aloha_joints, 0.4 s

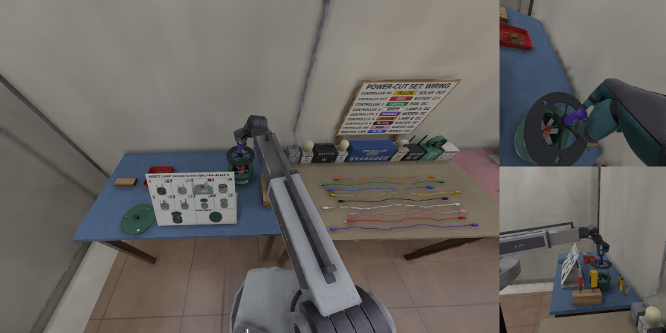R joints -30 95 156 15 -61 -26, 652 419 275, 1 0 -100, 60 80 1, 1, tips 15 33 121, 15 65 122, 7 32 70, -8 28 64, -17 31 56. Torso joints 717. Base. Camera 28 192 893, 62 17 -77, 27 -96 0
[-0.530, 1.661, 0.156, 0.267, -1.062, -0.459, 0.01, 0.015, 0.033, 0.121, 0.015, 0.065, 0.122, 0.007, 0.032, 0.070, -0.008, 0.028, 0.064, -0.017, 0.031, 0.056, 0.717, 0.000, 0.000, 0.000]

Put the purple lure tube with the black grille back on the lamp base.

[-0.538, 1.658, 0.154, 0.266, -1.058, -0.452, 0.00, 0.016, 0.041, 0.118, 0.016, 0.057, 0.121, 0.007, 0.032, 0.071, -0.008, 0.028, 0.063, -0.017, 0.031, 0.057, 0.717, 0.000, 0.000, 0.000]
